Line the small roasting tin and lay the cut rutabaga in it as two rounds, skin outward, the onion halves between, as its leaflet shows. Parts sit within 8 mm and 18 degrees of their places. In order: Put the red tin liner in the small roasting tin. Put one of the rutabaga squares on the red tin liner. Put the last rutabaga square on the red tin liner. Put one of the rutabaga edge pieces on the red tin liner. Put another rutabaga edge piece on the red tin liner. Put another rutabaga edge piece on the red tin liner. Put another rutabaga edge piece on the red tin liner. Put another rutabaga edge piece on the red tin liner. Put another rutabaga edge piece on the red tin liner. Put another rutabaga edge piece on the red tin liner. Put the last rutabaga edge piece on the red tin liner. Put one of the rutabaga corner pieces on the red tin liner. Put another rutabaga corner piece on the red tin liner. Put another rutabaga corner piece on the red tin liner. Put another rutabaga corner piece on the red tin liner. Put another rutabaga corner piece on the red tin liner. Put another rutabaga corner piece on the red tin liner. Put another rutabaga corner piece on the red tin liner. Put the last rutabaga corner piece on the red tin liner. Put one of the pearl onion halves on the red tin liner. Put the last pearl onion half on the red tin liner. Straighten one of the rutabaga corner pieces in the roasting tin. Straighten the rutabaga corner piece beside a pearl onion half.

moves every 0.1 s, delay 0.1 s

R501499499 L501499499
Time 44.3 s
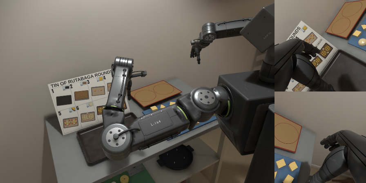C531 R578611521500600500484500599081t513490603i518589604m503590605r489590602l476588586e655559473 L484619450500600500516500401081t513510603i518411604m503410605r489410602l476412586e481608360

R501497499 L501497499
R501491499e499492500 L501491499e500491501
R502482499e499483500 L502482499e500482500
R502473499e499475500 L502473499e499475501
R502468498e499473500 L502467499e499472503
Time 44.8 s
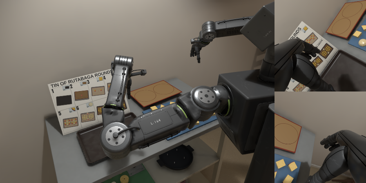C531 R578608521500600500484500599081t513490603i518589604m503590605r489590602l476588586e654557473 L484616450500600500516500401081t513510603i518411604m503410605r489410602l476412586e481605360

R502467499e499473500 L502467499e499471503
R501470499e499473500 L501469499e499472502
R501472499e499473500 L501472499e500473501
R501472499e499473500 L501472499e500472501
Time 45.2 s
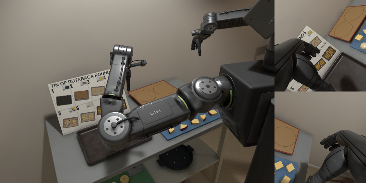C531 R578598521500600500484500599081t513490603i518589604m503590605r489590602l476588586e655548473 L484606450500600500516500401081t513510603i518411604m503410605r489410602l476412586e481596361

R501473499e499473500 L501472499e500473500
R502474499e499474501 L502473499e500473500
R502479499e499475502 L502478499e501474498
R502487499 Le501482498
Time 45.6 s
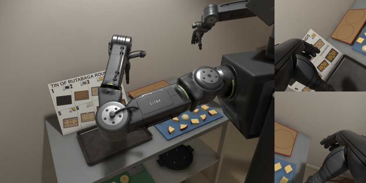C531 R578589521500600500484500599081t513490603i518589604m503590605r489590602l476588586e654538473 L484597450500600500516500401081t513510603i518411604m503410605r489410602l476412586e481587361

hold
hold
hold
R501498499
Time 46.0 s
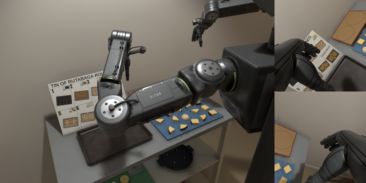C531 R578586521500600500484500599081t513490603i518589604m503590605r489590602l476588586e655534473 L484594450500600500516500401081t513510603i518411604m503410605r489410602l476412586e481583360

L500499499500499500500
L497502498500497499500
L492506498501494498500e502506498
L485512498501491496500e503512497
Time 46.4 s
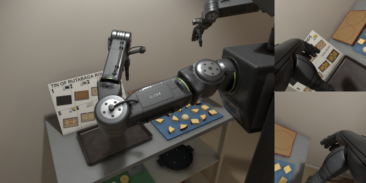C531 R578586521500600500484500599081t513490603i518589604m503590605r489590602l476588586e655534473 L484594450501600500517499401081t513510603i518411604m503410605r489410602l476412586e481583360

L479518499501487495500e503517499
L474526499501484493500e505522499
L472535499500481491500e506527500
L472544500500479490500e508532502
